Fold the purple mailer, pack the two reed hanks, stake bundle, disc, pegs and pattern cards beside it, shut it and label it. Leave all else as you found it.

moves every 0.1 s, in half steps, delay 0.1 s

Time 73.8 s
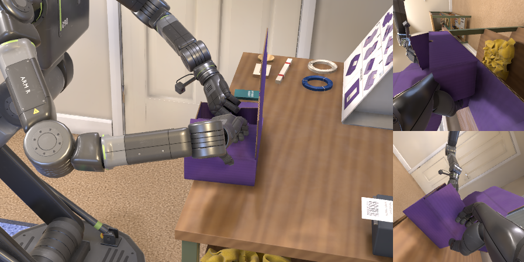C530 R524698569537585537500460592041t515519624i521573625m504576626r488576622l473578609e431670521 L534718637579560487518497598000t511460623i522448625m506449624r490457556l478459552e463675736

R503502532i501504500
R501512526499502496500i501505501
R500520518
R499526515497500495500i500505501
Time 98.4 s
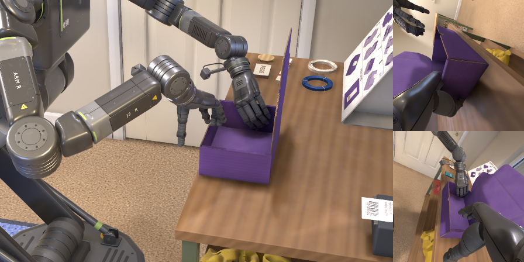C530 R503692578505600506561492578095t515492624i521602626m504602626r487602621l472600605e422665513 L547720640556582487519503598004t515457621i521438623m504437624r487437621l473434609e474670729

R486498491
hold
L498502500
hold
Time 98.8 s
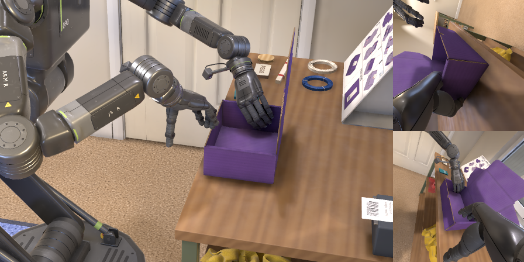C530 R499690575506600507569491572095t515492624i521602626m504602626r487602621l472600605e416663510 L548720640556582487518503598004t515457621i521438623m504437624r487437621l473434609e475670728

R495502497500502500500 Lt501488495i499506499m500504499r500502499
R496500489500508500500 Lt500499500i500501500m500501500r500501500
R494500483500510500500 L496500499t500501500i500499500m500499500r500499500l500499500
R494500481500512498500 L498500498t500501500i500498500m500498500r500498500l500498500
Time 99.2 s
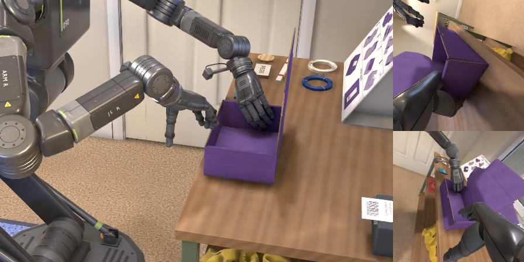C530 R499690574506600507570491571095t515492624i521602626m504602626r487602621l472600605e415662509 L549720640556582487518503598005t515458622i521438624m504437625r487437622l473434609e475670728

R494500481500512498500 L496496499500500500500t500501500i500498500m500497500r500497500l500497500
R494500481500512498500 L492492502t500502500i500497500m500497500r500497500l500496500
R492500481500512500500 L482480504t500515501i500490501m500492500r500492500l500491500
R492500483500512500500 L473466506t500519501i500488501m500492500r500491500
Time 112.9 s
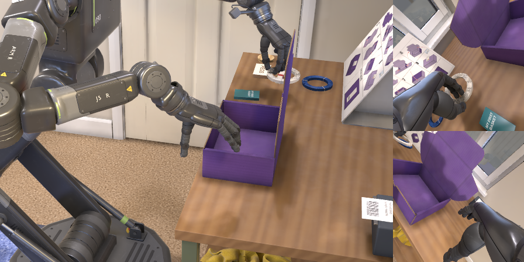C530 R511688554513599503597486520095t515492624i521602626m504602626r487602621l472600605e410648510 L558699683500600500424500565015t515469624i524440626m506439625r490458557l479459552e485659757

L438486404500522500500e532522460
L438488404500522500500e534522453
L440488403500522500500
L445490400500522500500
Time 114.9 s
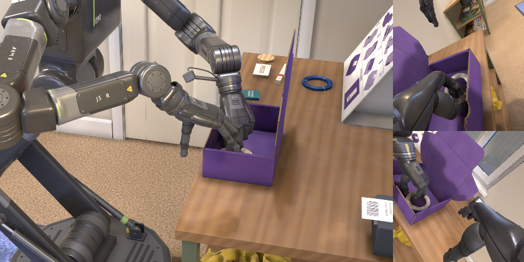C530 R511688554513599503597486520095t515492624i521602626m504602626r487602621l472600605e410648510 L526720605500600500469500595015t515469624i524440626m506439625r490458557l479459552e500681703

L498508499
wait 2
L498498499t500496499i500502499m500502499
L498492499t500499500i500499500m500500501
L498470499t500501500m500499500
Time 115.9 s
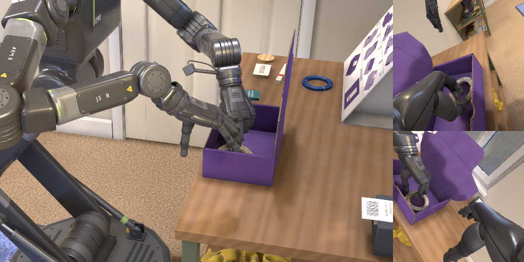C530 R511688554513599503597486520095t515492624i521602626m504602626r487602621l472600605e410648510 L526711605500600499469501595019t514472624i524438626m506437625r490458557l479459552e502679703

L509426537502494501500t501507500m500491500r500501504l501503503
L518458568500492502500t501504500r500501503l500502505
L524484593500490500500r500503504
L528500609500488500500r500502504
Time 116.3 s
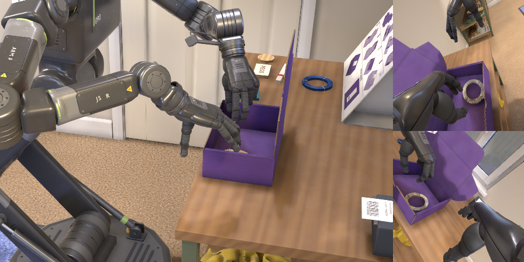C530 R511688554513599503597486520095t515492624i521602626m504602626r487602621l472600605e410648510 L528696612500600500465500594036t515479624i524428626m506428625r490459560l479461555e507672708

L528500610500488500500l501500502
L530500610500486500500
L530500608502486500500r500499501l501500502
L530502608502488501500r500499501
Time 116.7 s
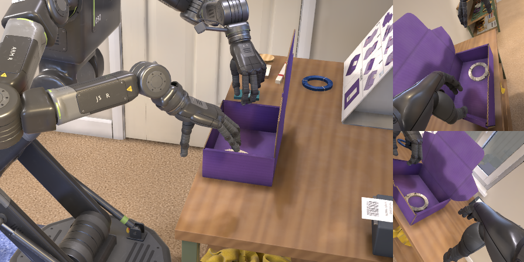C530 R511688554513599503597486520095t515492624i521602626m504602626r487602621l472600605e410648510 L535695634500600499457501590036t515479624i524427626m506427625r490461564l479461558e501671728

L532502608502488501500r500499501l500500501
L543504603500486500500
L553506594500486500500r500500501
L563508592500488500500
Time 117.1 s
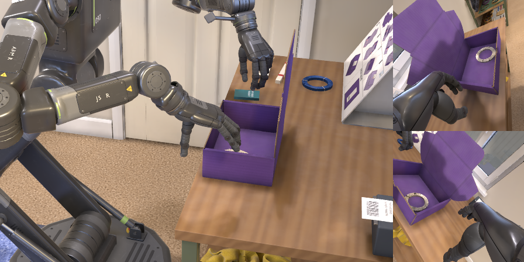C530 R511688554513599503597486520095t515492624i521602626m504602626r487602621l472600605e410648510 L542696656500600500449500586036t515479624i524427626m506427625r490460565l479461559e494665745

L567508591500488500500
L568510589500488500500
L568510587502486500500
L568508587502486500500
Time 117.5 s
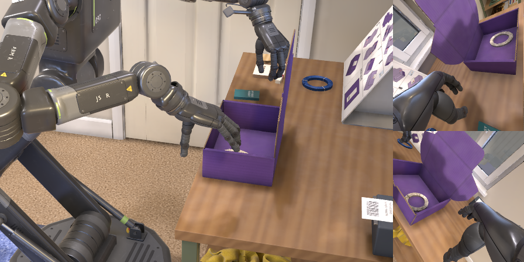C530 R511688554513599503597486520095t515492624i521602626m504602626r487602621l472600605e410648510 L556698675500600499442500581036t515479624i524427626m506427625r490460566l479461559e490660753

L568508589501486498500
L566508589500488498500
L566508589500488500500
L568508589500486500500
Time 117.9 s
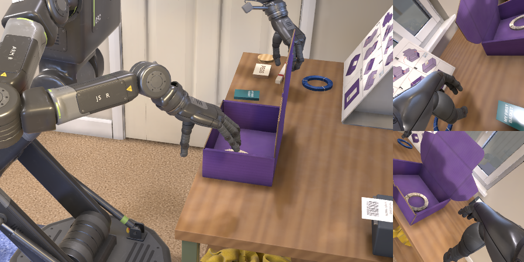C530 R511688554513599503597486520095t515492624i521602626m504602626r487602621l472600605e410648510 L570700693500600500435500576036t515479624i524427626m506427625r490460566l479461559e489658755

L568508587501486498500
L565512583501488498500
L557516577502488500500
L540536556
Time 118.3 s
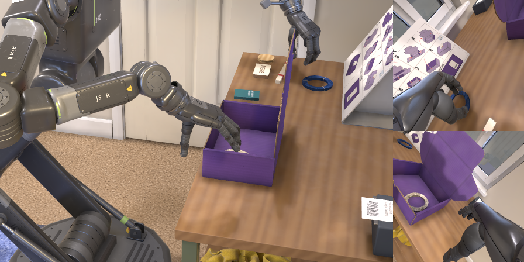C530 R511688554513599503597486520095t515492624i521602626m504602626r487602621l472600605e410647510 L584702711500600500428500569036t515479624i524427626m506427625r490460566l479461559e493657752

L521552530502496500500
L507542511501498498500
hold
L496500499
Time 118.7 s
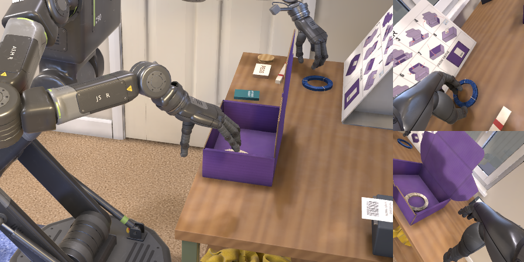C530 R511688554513599503597486520095t515492624i521602626m504602626r487602621l472600605e410647510 L591710719499600500425500567036t515479624i524427626m506427625r490460566l479461559e496659747

hold
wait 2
L495498497
hold
L495498497
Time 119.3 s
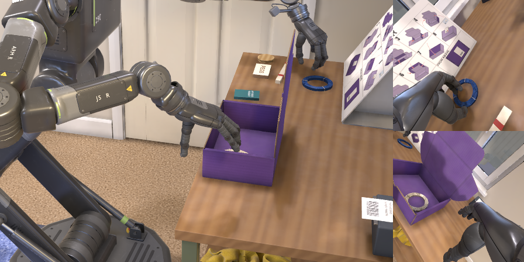C530 R511688554513599503597486520095t515492624i521602626m504602626r487602621l472600605e410647510 L591710719500600500425500566036t515479624i524427626m506427625r490460566l479461559e496659747

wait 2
L498518499
L496538499
L496546499
L496540499
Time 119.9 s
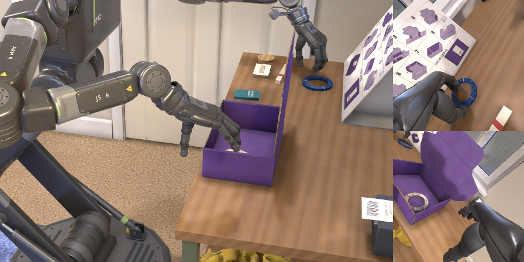C530 R511688554513599503597486520095t515492624i521602626m504602626r487602621l472600605e410647510 L591714719500600500425500566036t515479624i524427626m506427625r490460566l479461559e496660746

L496536499500500500500e516506474
L494528499
L496514499
hold
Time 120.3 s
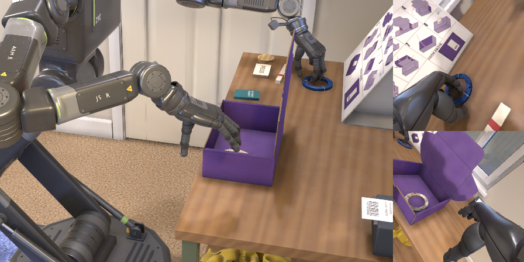C530 R511688554513599503597486520095t515492624i521602626m504602626r487602621l472600605e410647510 L591722719500600500425500567036t515479624i524427626m506427625r490460566l479461559e497662744

hold
Lt500498500i500504499m500503500
Lt500496500i500506500m500505500
Lt500496500m500505500
Lt500496500i500505500m500505500
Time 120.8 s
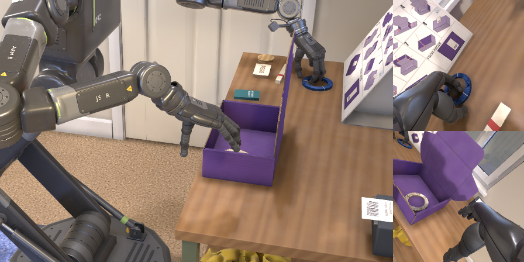C530 R511688554513599503597486520095t515492624i521602626m504602626r487602621l472600605e410647510 L591722719500600500425500566032t515477624i524431625m506430625r490460566l479461559e497663744

L494500499t500497500i500506500m500505500
Lt500497500i500506500m500505500
Lt500497500i500506500m500505500
Lt500496500i500507499m500505500
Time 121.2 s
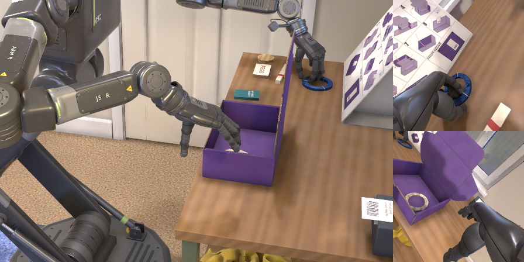C530 R511688554513599503597486520095t515492624i521602626m504602626r487602621l472600605e410647510 L591722719500600500425500566022t515473624i524436626m506436625r490460566l479461559e497663744

Lt500496500i500507499m500505500
Lt500501500i500502499m500505500
Lt500498499i499502499m500501499
Lt500493498i499503499m500502498r500499498l500499499
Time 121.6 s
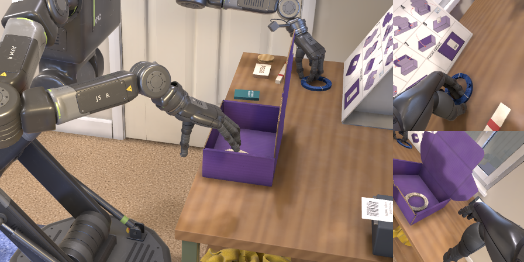C530 R511688554513599503597486520095t515492624i521602626m504602626r487602621l472600605e410647510 L591722719500600500425500566016t515472625i524441626m506441626r490460566l479461559e497663744

L496496499t501490498i499504499r500500497l501500497
L496474499
L495450497m500503499r500500497l501500497
L489426490r500500497
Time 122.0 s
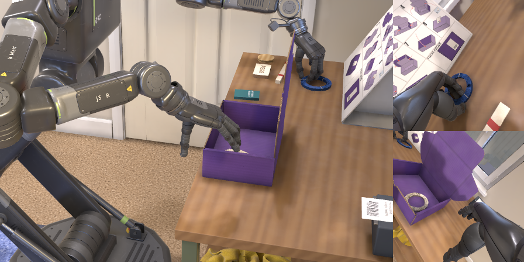C530 R511688554513599503597486520095t515492624i521602626m504602626r487602621l472600605e410647510 L591721719500600500425500567015t515470624i524441626m506440625r491460564l479461557e497662744

L478422476500502500500l500500498
L459438450500506500500r500500497l500500498
L442462427500512500500
L430478412500514500500
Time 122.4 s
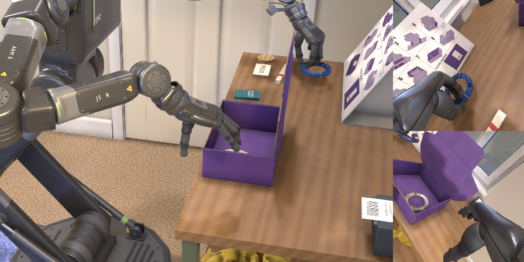C530 R511688554513599503597486520095t515492624i521602626m504602626r487602621l472600605e410647510 L587707714500600500426500568015t515470624i524441626m507441625r491460560l479461554e494658750

L427480410500514500500r499499498l500499498
L425482409498512500500
L425482409498512500500
L425484409498514500500e504506493
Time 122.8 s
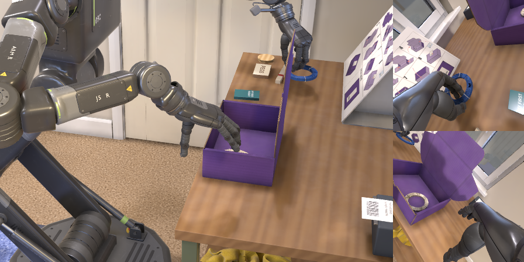C530 R511688554513599503597486520095t515492624i521602626m504602626r487602621l472600605e410647510 L573703697501600500433500574015t515470624i524441626m507441625r490459558l479460552e489659754

L427484408500514502500r500498499l500499499
L427482410500514502500
L427482408500514500500
L425482409500514500500
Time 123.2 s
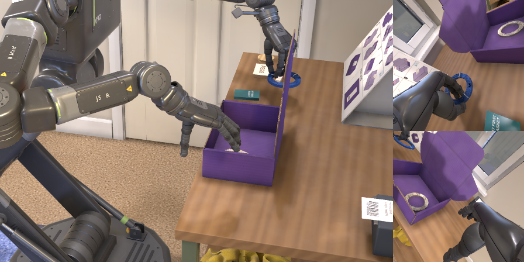C530 R511688554513599503597486520095t515492624i521602626m504602626r487602621l472600605e410647510 L559700679500600500440500580015t515470624i524441626m507441625r490458557l478459551e490660753

L427482408500514500500
L430484406500512500500
L436488402498512500500
L447492397498514500500
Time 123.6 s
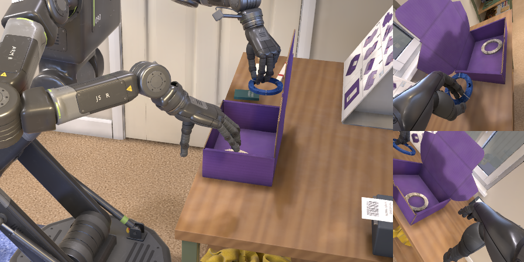C530 R511688554513599503597486520095t515492624i521602626m504602626r487602621l472600605e410648510 L545697660500600500448500585015t515470624i524441626m507441625r490458557l478459551e493664747

L456496391500514502500
L463498387500514500500
L465500387500514500500
L464500389500514500500
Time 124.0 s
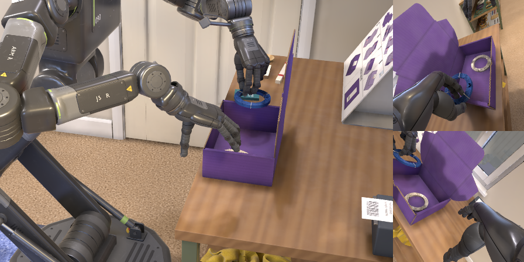C530 R511688554513599503597486520095t515492624i521602626m504602626r487602621l472600605e410648510 L536696639500600500456500590015t515470624i524441626m507441625r490458557l478459551e500670731

L464500389500514500500
L466506393500512498500
L468516401500512498500
L475544422
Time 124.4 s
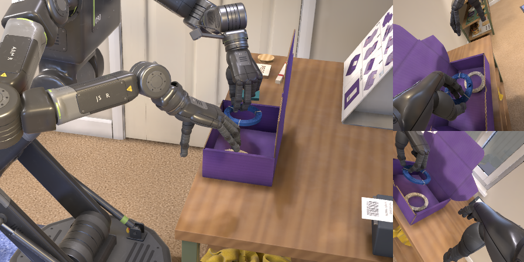C530 R511688554513599503597486520095t515492624i521602626m504602626r487602621l472600605e410648510 L529696617500600500465500594015t515470624i524441626m507441625r490458557l478459551e506673712

L483572446
L492588473
L494584491
L496566499
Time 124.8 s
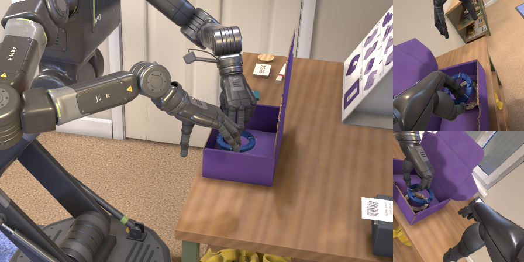C530 R511688554513599503597486520095t515492624i521602626m504602626r487602621l472600605e410648510 L526708605500600500468500595015t515470624i524441626m507441625r490458557l478459551e503678702

L498546499
L498524499
hold
hold
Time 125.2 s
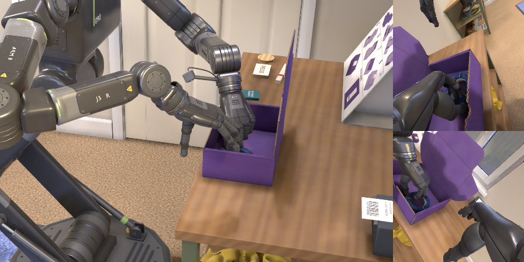C530 R511688554513599503597486520095t515492624i521602626m504602626r487602621l472600605e410648510 L526719604500600500468500595015t515470624i524441626m507441625r490458557l478459551e500681702

L498500500
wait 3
L498502500
hold
hold
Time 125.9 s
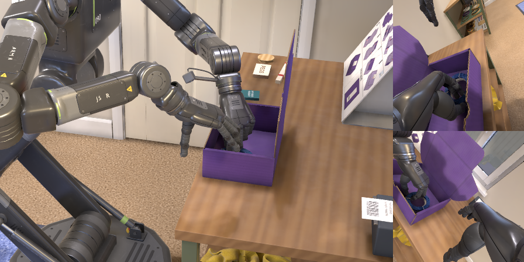C530 R511688554513599503597486520095t515492624i521602626m504602626r487602621l472600605e410648510 L526719604500600500468500595015t515470624i524441626m507441625r490458557l478459551e500681703

hold
L498498499t501496499i500502499m500502499
L498492499t500501500i500501500m500501500
L498472499i500499500m500499500
L496448499t500501500i500498500m500498500
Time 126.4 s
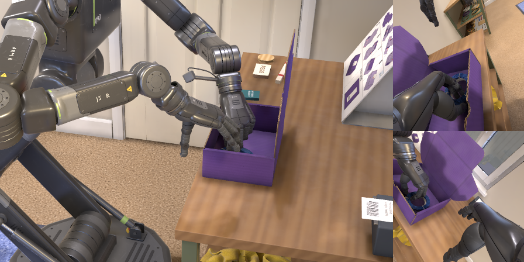C530 R511688554513599503597486520095t515492624i521602626m504602626r487602621l472600605e410648510 L526718605500600500468500595016t515472624i524440626m507440625r490458557l478459551e500681703

L496422499t500502500i500497500m500497500e530466495
L499406502t500503500i500497500m500497500
L507412519500496500500t500508500i500490500m500490500r500501502l500500502
L514436542500490500500i500490500m500490500r500503504l500501503
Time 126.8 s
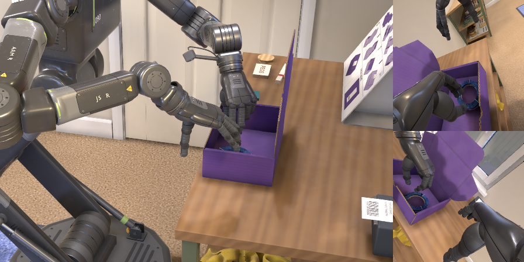C530 R511688554513599503597486520095t515492624i521602626m504602626r487602621l472600605e410648511 L526702605500600500468501595022t515474624i524437626m507437625r490458557l478459551e504676702

L525466572500484502500t500504500r500502506l500502506
L532488591500480502500r500500504
L536500600502478500500r500501503l500500503
L537500602502478500500r500500502l501500502
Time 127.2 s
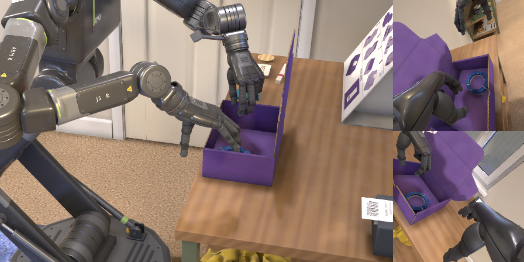C530 R511688554513599503597486520095t515492624i521602626m504602626r487602621l472600605e410648511 L532696620500600499457501590037t515479624i524428626m507428625r490459563l478461557e505673713

L537500602500478500500r500500502
L537500602500478500500r500500502
L537500602502478500500r500500502l500500501
L536500600502478500500
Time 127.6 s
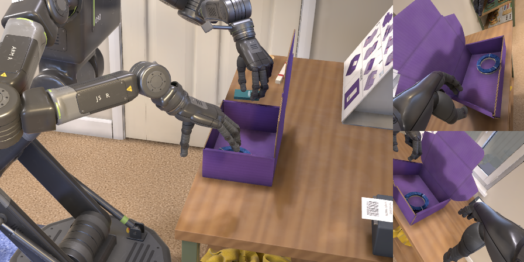C530 R511688554513599503597486520095t515492624i521602626m504602626r487602621l472600605e410648510 L540696641500600499444501583037t515479624i524428626m507428625r490460565l479461559e500671730

L537500602500478500500
L537500602500478500500
L537500602500478500500
L536500600502478500500
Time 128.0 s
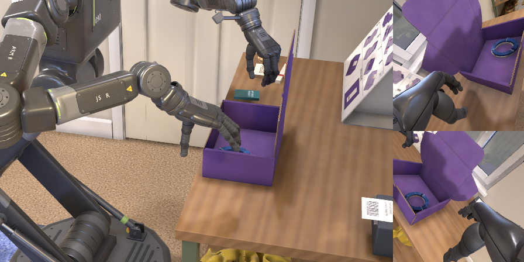C530 R511688554513599503597486520095t515492624i521602626m504602626r487602621l472600605e410647510 L548696662500600499432501573037t515479624i524428626m507428625r490460566l478461559e493666745

L537500602502478500500
L537500602500478500500
L537500602500478500500
L537500602500478500500
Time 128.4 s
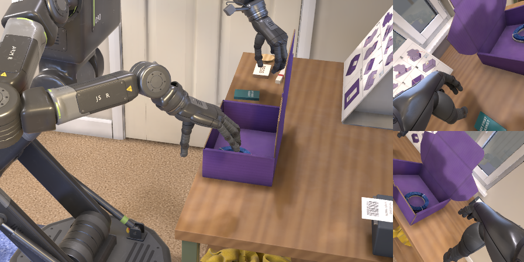C530 R511688554513599503597486520095t515492624i521602626m504602626r487602621l472600605e410647510 L556696683500600500421500562037t515479624i524428626m507428625r490460566l478461559e486659756

L537498602502476500500
L537498602502476500500
L537500602500478500500
L537500602500478500500
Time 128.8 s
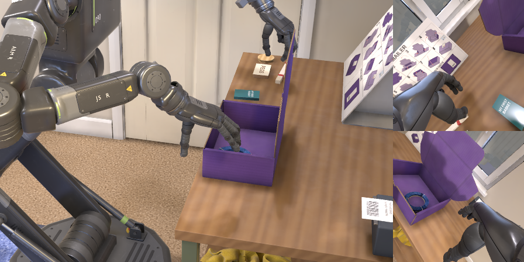C530 R511688554513599503597486520095t515492624i521602626m504602626r487602621l472600605e410647510 L564696704500600500412500548037t515479624i524428626m507428625r490460566l478461559e480653763

L536502600500478500500
L533506597502478500500e501490504
L526524591502484500500
L521542579
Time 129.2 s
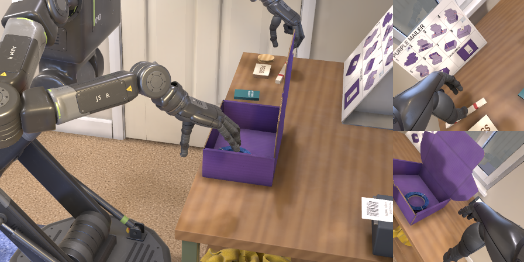C530 R511688554513599503597486520095t515492624i521602626m504602626r487602621l472600605e410647510 L572697724499600500406500535037t515479624i524428626m507428625r490460566l478461559e477648767

L511564553500496498500
L505570528
L498550511
L497518503
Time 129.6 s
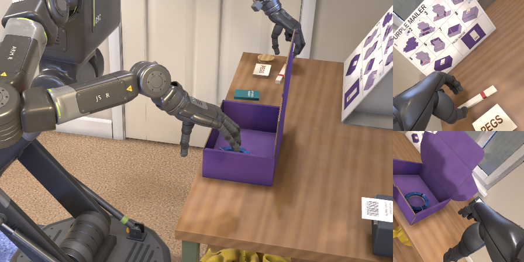C530 R511688554513599503597486520095t515492624i521602626m504602626r487602621l472600605e410648510 L575709734500600499405500532037t515479624i524428626m507428625r490460566l478461559e476650767

hold
hold
hold
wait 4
L497518497
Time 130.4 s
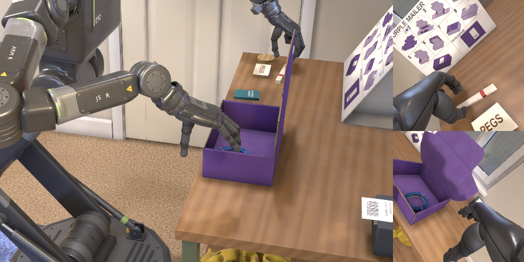C530 R511688554513599503597486520095t515492624i521602626m504602626r487602621l472600605e410647510 L575710734500600500405500532037t515479624i524428626m507428625r490460566l478461559e476651766

L499536496
L497548497
L498542499
L495536497
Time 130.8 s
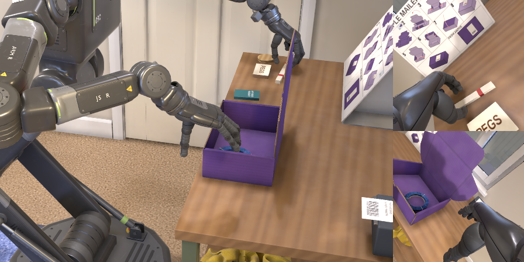C530 R511688554513599503597486520095t515492624i521602626m504602626r487602621l472600605e410648510 L575717734500600500405500532037t515479624i524428626m507428625r490460566l478461559e477654765

L496528499
L498516499
hold
L496500499
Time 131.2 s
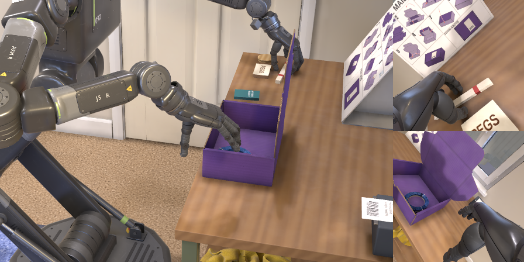C530 R511688554513599503597486520095t515492624i521602626m504602626r487602621l472600605e410648510 L575722734500600500405500532037t515480624i524428626m507428625r490460566l478461559e477657763

Li500499500
hold
Lt500495500i500506500m500505500
hold
Lm500505500
Lt500496500i500506500m500505500
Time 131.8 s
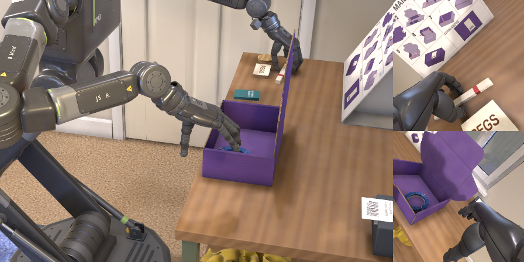C530 R511688554513599503597486520095t515492624i521602626m504602626r487602621l472600605e410648510 L575722734500600500405500532029t515476624i524432626m507432625r490460566l478461559e477657763

Lt500496500i500506500m500505500
Lt500496500i500506500m500505500
Lt500496500i500507499m500505500
Lt500496500i500507499m500505500
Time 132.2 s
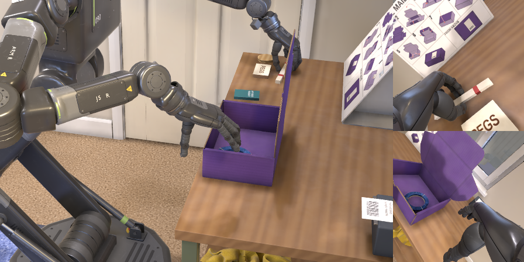C530 R511688554513599503597486520095t515492624i521602626m504602626r487602621l472600605e410648510 L575722734500600500405500532019t515472624i524438626m507438625r490460566l478461559e477657763

Lt500495500i500506500m500505500
Lt499500500i499500500m500505500
Lt500497499i499501499m499502499
Lt501492498i499503498m499503498r500500498l501500499
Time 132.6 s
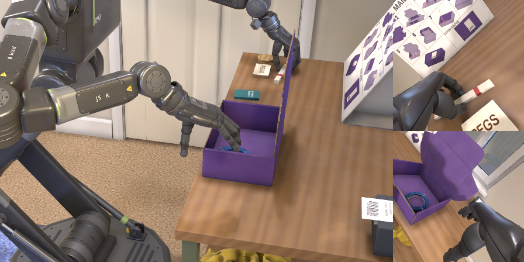C530 R511688554513599503597486520095t515492624i521602626m504602626r487602621l472600605e410648510 L575722734500600500405500532014t515471625i524442626m507442626r490460566l478461559e477657763

Lt501489497i499504499r500500497l501500497
hold
L498488499t501491498r500500497
L498464499r500500497l500500498
